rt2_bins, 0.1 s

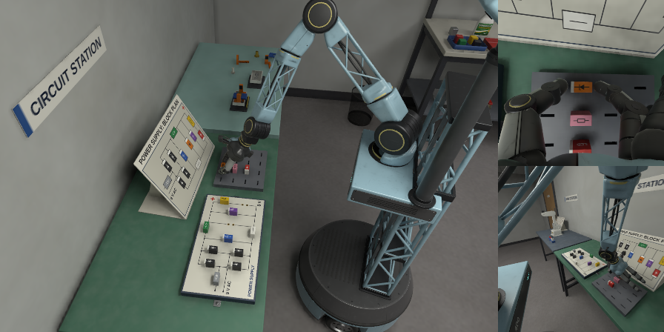R 718 112 31, 51 7 -86, 21 -98 5, 44, tips 0 -35 176, 30 125 157, 0 33 178, -30 125 157. Camera 243 1141 1127, 23 -68 -70, -94 -35 2

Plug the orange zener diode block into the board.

0 128 128 128 128 128 128 181 128 128 128 128 128 128 128 128 128 128 128 128
